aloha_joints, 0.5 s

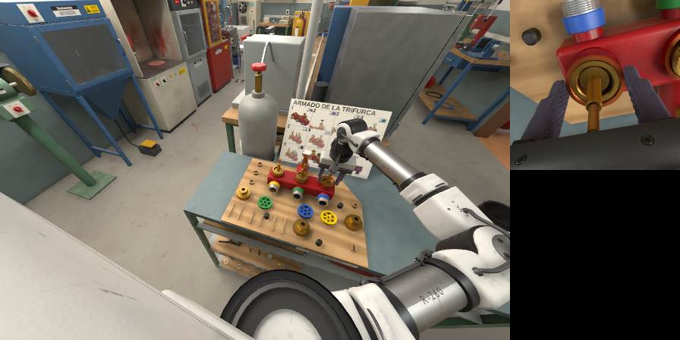R joints 56 92 -87 99 -88 93 -141, 757 -58 99, 0 -1 -100, -8 100 -1, 57. Torso joints 635. Base. Camera 244 32 607, 63 28 -72, 40 -92 0
[0.973, 1.597, -1.526, 1.730, -1.542, 1.616, -2.463, 0.52, 0.635, 0.000, 0.000, 0.000]

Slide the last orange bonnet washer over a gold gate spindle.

[0.976, 1.581, -1.546, 1.734, -1.561, 1.598, -2.461, 0.61, 0.635, 0.000, 0.000, 0.000]
